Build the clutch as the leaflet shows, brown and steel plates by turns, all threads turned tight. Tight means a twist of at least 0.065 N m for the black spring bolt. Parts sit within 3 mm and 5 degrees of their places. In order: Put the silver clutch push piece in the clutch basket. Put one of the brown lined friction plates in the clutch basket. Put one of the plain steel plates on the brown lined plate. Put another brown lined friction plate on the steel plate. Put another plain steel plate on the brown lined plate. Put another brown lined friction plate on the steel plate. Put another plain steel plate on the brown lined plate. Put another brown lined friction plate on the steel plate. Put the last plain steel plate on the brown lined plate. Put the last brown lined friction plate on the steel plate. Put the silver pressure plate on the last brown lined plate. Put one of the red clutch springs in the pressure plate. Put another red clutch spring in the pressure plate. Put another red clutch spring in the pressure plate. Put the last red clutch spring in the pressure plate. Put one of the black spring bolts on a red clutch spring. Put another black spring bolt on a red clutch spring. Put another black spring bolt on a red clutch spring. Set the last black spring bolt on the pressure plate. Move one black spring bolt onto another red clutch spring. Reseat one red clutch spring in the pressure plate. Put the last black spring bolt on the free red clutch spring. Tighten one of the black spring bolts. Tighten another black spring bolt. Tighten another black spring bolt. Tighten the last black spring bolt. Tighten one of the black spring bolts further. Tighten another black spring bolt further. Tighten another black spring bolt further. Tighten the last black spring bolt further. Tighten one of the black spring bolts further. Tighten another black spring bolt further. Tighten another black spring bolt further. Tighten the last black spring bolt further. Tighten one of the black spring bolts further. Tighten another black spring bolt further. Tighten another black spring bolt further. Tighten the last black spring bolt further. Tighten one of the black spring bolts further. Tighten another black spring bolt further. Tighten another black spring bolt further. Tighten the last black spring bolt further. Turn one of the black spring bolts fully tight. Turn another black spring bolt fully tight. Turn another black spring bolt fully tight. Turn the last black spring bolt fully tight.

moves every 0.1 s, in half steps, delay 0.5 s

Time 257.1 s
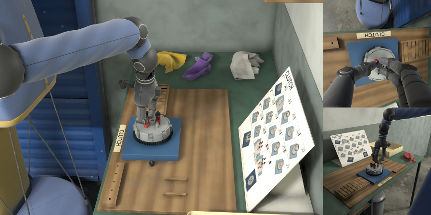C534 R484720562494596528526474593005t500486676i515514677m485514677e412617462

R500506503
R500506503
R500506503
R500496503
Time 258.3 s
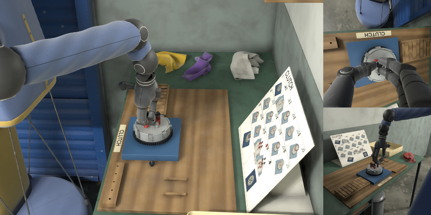C534 R484722562494596528526474593001t500488675i515511676m485512677e412618462

R496500498515500494500
R495500496515500494500m500498500
R497500500515500494500
R497500500517500493500
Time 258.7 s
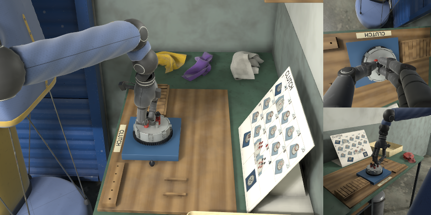C534 R484722562495596529526473593001t500488675i515512677m485513677e412619462

R497500500517500493500
R497500500518500495500
R499502498518500495500
R498502497517500493500
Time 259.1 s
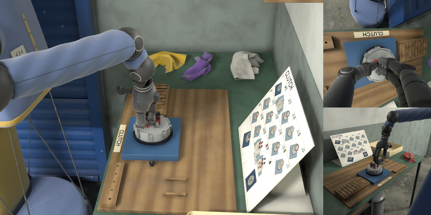C534 R484722561498592539525462589001t500489675i515511677m485513677e405625455

R497500500511500495500
hold
hold
hold
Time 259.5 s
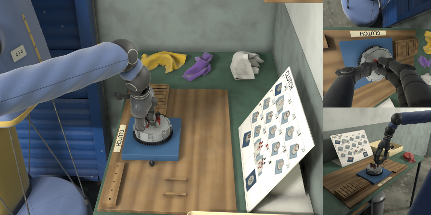C534 R484723561502586550523451584000t500489675i515511677m485512677e397632449

hold
hold
hold
R498500504
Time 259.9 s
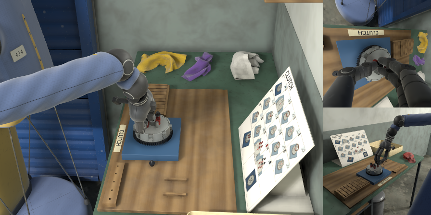C534 R483723561504584554522446581000t500490675i515511677m485512678e393635447

hold
hold
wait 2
Ri500499500m500499499
Rt500496501i500503501m500502500
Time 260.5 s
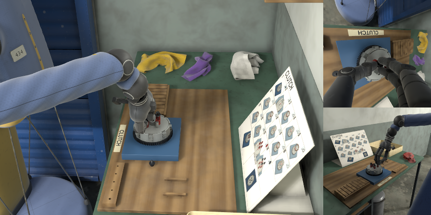C534 R483723561504584554522446581000t500490675i515511677m485512678e393635447

Rt500491502i500507501m500506500
Rt500490502i500508501m500507501
Rt500492501i500508501m500507501
Rm500506501
Ri500502500
Ri500499500m500501500
Ri500499500m500499500
hold
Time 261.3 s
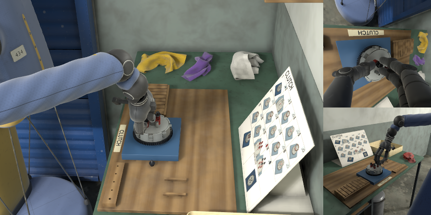C534 R483723561504584554522446581013t500481676i515517678m485517678e393636447

hold
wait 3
R498482501e496492501
R500466503498502501500i500499500m500499500e493480500
R502460506493514505500t500503499i500497499m500497499
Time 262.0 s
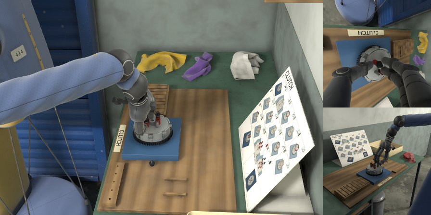C534 R483723561504584554522446581019t500479676i515520678m485520678e393636447

R504466509487528509500t500502500i500499500m500498500
R508478511479542512500t500503499i500497499m500497499
R512488514476550514500t500506498i500495498m500495498
R514494512474554516500t500500501i500501500m500501500e554452543
R512494514471554515500t500498501i500502501m500502501
R512492514471554515500
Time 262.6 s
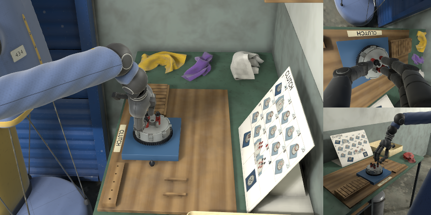C534 R484718561506585552528449581016t500480676i515518678m485519678e394630448

R513494515471556515500
R515494514473556514500e575440579
R513496515473554517500e572416596
R515496514473554517500e564402609
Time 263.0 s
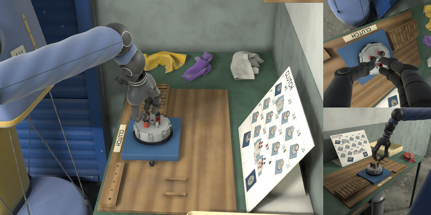C534 R487716562511594533560467572011t500483676i515516677m485516677e405621457

R514494512473552514500e561412616
R514494512473552514500e563442607
R515498511474554516500e565454611
R511512509474552516500e559454620
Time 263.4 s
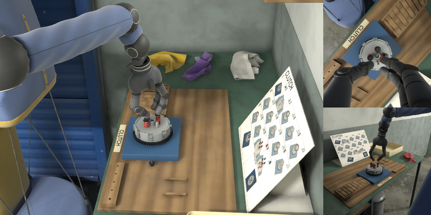C534 R490715564509599510587487547016t500480676i515518678m485518678e420607473

R506520508476548514500e550454621
R501520504480538509500e540476589
R500514503487526506500e531500551
R498508501492514503500
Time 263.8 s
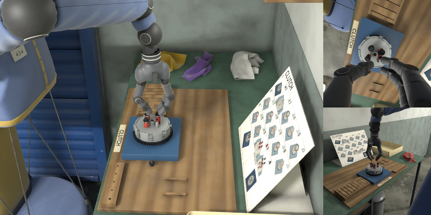C534 R493715566498599490599503512016t500480676i515518678m485518678e433592496

R498504501
hold
R498498504500500500500
hold
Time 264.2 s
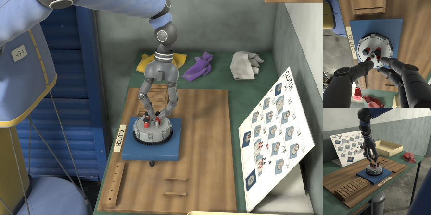C534 R494719566483596478597512479016t500480676i515518678m485518678e441586514

hold
hold
R500500503
R501502504
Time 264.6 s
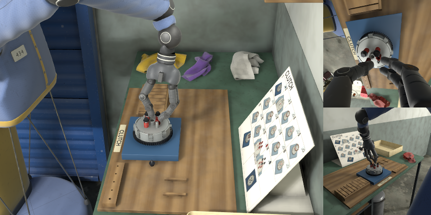C534 R494720566481595476596512475016t500480676i515518678m485518678e442587516

R501506504
R501506504
R500506503
R498506501
R497506502
R497506502
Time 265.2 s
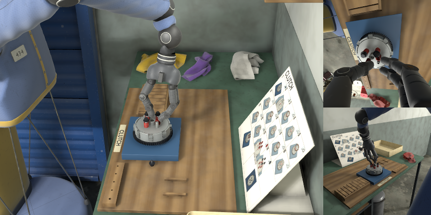C534 R494720566481595476596513475016t500480676i515518678m485518678e443587516

R500504503
R500504503
R500502503
hold
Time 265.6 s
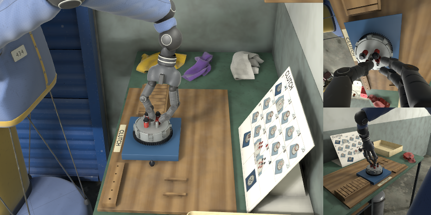C534 R494722566481595476596513475016t500480676i515518678m485518678e444589516

R498500501
hold
R497500502
R498500504
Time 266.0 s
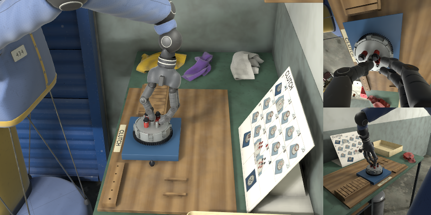C534 R494724567481595476596513475016t500480676i515518678m485518678e444589516

R500500503
R498498501
hold
hold
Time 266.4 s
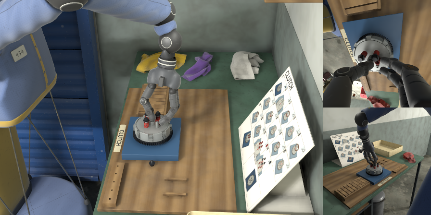C534 R494724567481595476596513475015t500480676i515518678m485518678e445590516

Rt500500501
hold
hold
R500498503496496505500e510496525
R502498503492494510500e517488549
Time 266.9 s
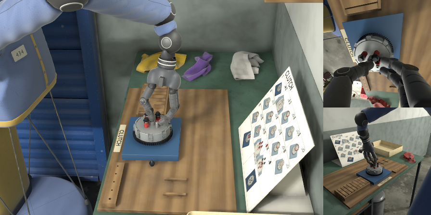C534 R494724566481595477596513475015t500480677i515518678m485518678e445590516

R503500505492494513500e520484564
R504500502492494510500e517486559
R500498500495496506500
R498498501
Rt500500499
R498498501500500500500
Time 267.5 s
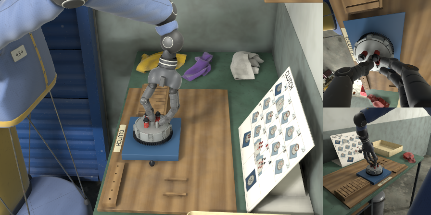C534 R494724566477594473596517477015t500480677i515518678m485518678e447587524

hold
hold
hold
hold
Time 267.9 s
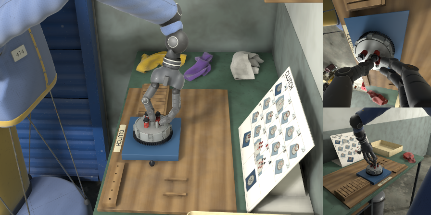C534 R495724566474592470596520478015t500480677i515518678m485518678e448586528

Ri500499500m500499500
Rt500503499i500497499m500497499
Rt500502500i500496500m500496500
Rt500501500i500499500m500499500
Rt500503499i500497499m500497499
hold
Rt500504499i500496499m500497499
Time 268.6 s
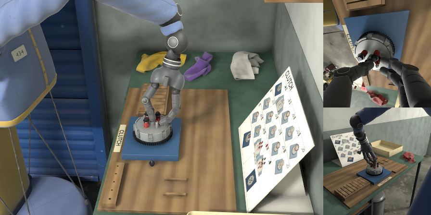C534 R495724566474592470596520478015t500480676i515518678m485518678e448586528

hold
hold
hold
R500496503t500503499m500499500
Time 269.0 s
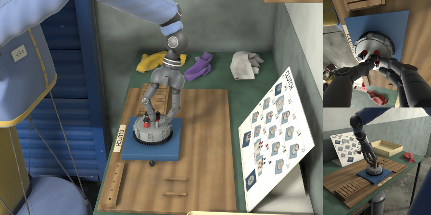C534 R495724566474592470596520478010t500482676i515516678m485515677e448586528

hold
R500494503i500496499
hold
R500494503
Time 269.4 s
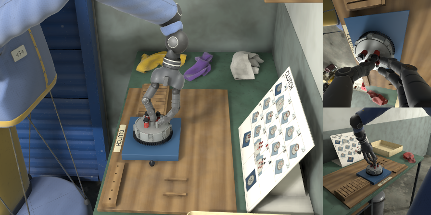C534 R495724566474592470596520478008t500483676i515515678m485512677e448586528

Ri500497499
Rt500503499
Rm500499500
Rt500502500
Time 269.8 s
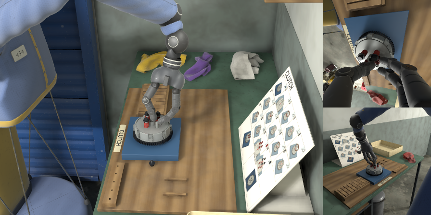C534 R495724566474592470596520478006t500484675i515514678m485512677e448586528

hold
Ri500498499
Rt500501500m500499500
hold
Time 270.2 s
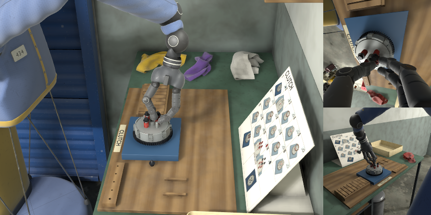C534 R495724566474592470596520478003t500487675i515513677m485512677e448586529

hold
R501498502i500498500
R502498503
R502500503t500502500
R502500503t500501500
R504498502t500500501i500499500m500501501
hold
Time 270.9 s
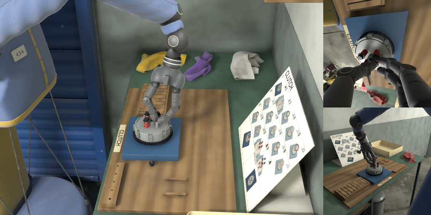C534 R495724566474592470596520478001t500487675i515512677m485510677e448586529

Rt500501500i500498500m500499500
Rt500503499i500497499m500498499
Rm500497499
Rt500504499i500497499
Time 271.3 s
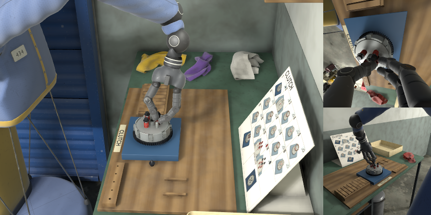C534 R496724567474592470596520478001t500488675i515512677m485510677e448586529

Rt500503499i500497499
Rt500503499m500498500
Ri500497499
hold
R501500504i500496499
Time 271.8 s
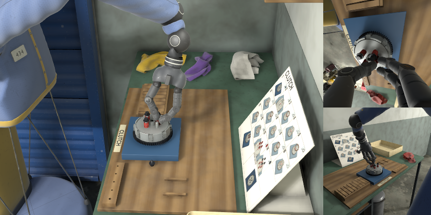C534 R496723566474592470596520478000t500489675i515510677m485509677e448586529

R502500503
R505500504t500503499
R505500504
R505500504
R502500503m500499500
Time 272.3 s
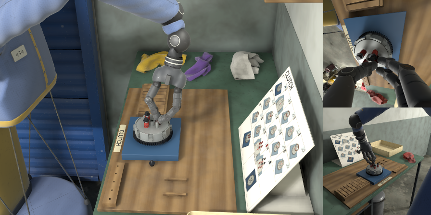C534 R496723567474592470596520478000t500490675i515510677m485507677e448586529

hold
R500500503
hold
hold
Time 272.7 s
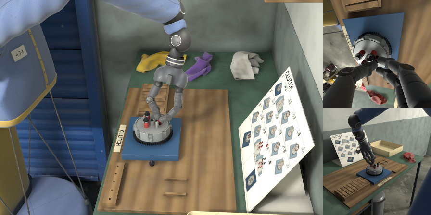C534 R498723567474592470596520478000t500490675i515510678m485507677e449586530

hold
R502500503
R507500503e506502508
R508500501
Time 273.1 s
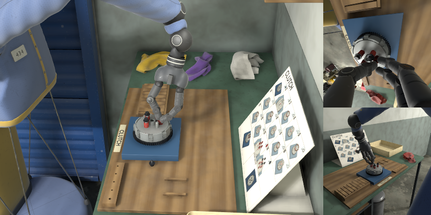C534 R498723567474592470596520478000t500490675i515510678m485506677e449586530

R508500501
R507500500
R509500499
R507500500
R506500501
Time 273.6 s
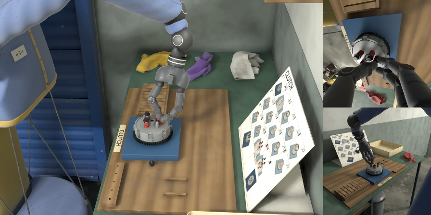C534 R499723567474592470596520478000t500490675i515510678m485506677e449586532

hold
R501500502
hold
hold
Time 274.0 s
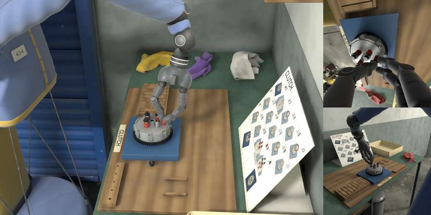C534 R501723566474592470595520478000t500490675i515510678m485506677e450586532

R500498503
R500496503t500501500i500499499m500502500
R500494503t500496501i500503500m500507501
R498492501t500494501i500505500m500509501
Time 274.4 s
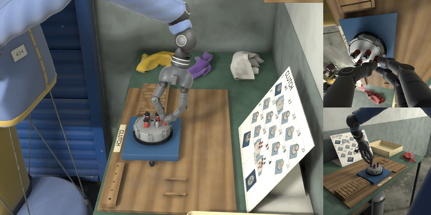C534 R502723566474592470595520478000t500490675i515510678m485506677e450587532

R498488501t500491501i500509501m500510501
R498484504i500507501m500507501
R498476504500498500500
R497472502503492500500t500497500i500503500m500504500
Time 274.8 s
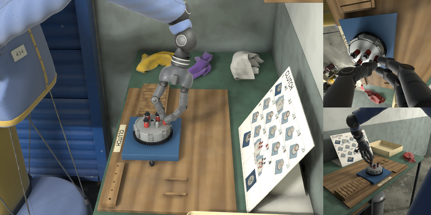C534 R502723566474592470596520478000t500489675i515510677m485508677e450586532

R497478502510472498500e476478483
R496488501518452497500m500502500e466476462
R494492499522440497500e461480447
R494496499524436496500e459488438
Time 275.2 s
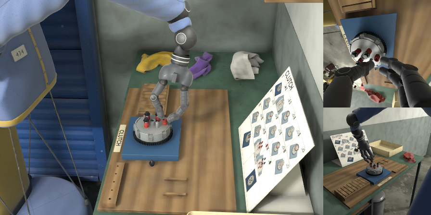C534 R502720566474592470596520479014t500481676i515518678m485517678e449585532

R496498501524436496500e464508418
R496498501525436497500e469528402
R496498498525438497500
R496498498524438496500
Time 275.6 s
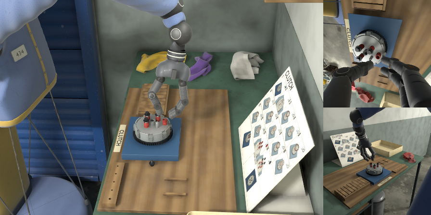C534 R501718566484595474598519510018t500479676i515520678m485520678e442580526

R496498501522442497500
R497502502519448496500e473530433
R498510501513468498500e491542445
R500514500e504540463
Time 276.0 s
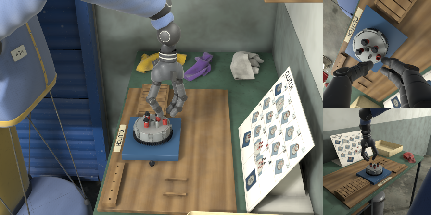C534 R501718566495599487583511555019t500479676i515520678m485520678e434582509

R500512500e509526484
R498504504500500500500e505514494
hold
hold
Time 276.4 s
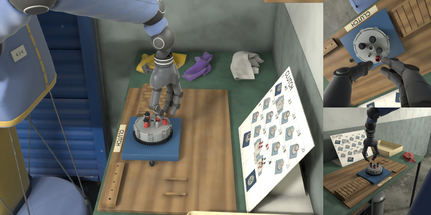C534 R501719566500600500559500581019t500479676i515520678m485520678e429587497

hold
hold
hold
R500500503
